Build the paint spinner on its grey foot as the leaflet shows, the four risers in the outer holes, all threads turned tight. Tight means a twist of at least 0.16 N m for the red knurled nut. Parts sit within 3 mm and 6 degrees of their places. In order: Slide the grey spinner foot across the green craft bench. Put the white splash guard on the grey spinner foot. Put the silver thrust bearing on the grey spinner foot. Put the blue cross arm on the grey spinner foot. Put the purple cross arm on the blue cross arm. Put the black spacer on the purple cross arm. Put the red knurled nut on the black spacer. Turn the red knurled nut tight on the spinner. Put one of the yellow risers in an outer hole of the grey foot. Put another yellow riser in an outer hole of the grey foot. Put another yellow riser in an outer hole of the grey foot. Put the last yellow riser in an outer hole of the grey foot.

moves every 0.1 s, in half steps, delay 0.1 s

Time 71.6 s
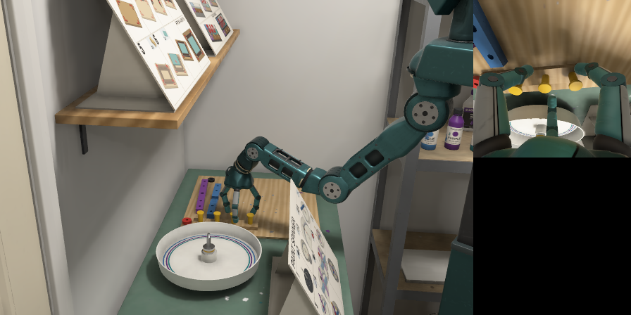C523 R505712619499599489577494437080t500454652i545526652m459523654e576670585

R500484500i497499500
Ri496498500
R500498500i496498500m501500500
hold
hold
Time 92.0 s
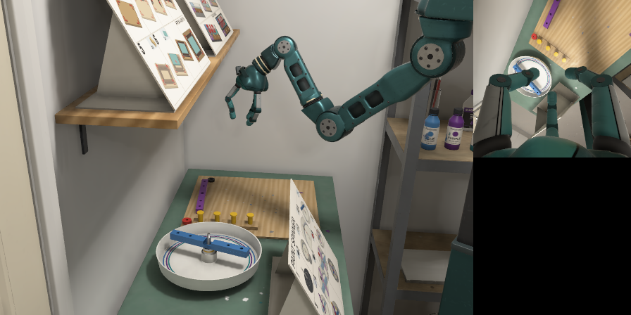C523 R508632624479598499598521499049t500467653i529517653m472516653e574627597

hold
hold
R500504500
R500512500e500512500
R500522500e500522500
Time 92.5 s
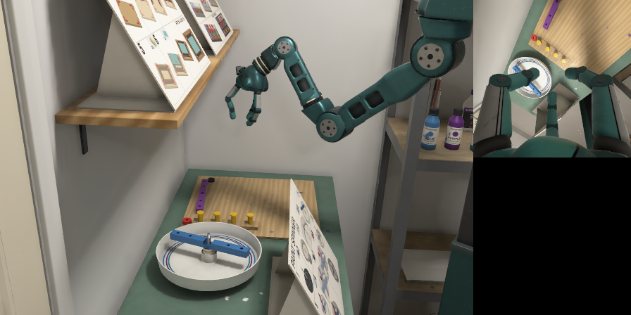C523 R508632624479598500598521499049t500467653i529517653m472516653e574627597

R500530500e499532502
R500538500e500538500
R500546500e503544499
R500550500e503546497
R500548500e503546499
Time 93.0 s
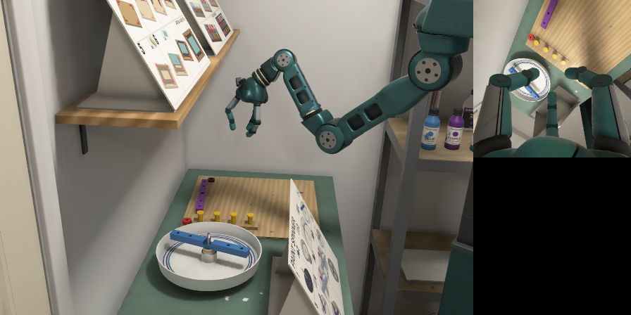C523 R508642624480598500598520499049t500467653i529517653m472516653e574636597

R500548500e503546499
R500542500e500542500
R500540500e500540500
R500538500e499538502
R500540500e500540500
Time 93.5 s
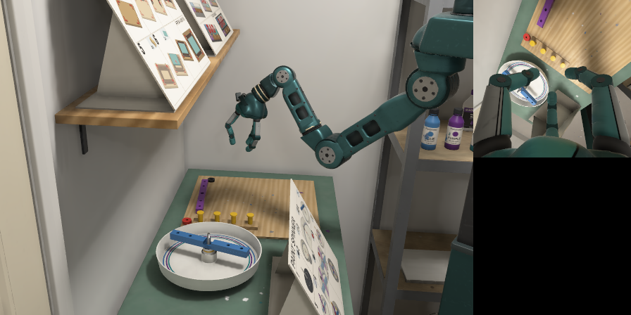C523 R508655624479598500598521499049t500467653i529517653m472516653e574650597

R500540500e500540500
R500540500e500540500
R500538500e500540500
R500538500e499540502
R500542500e500542500
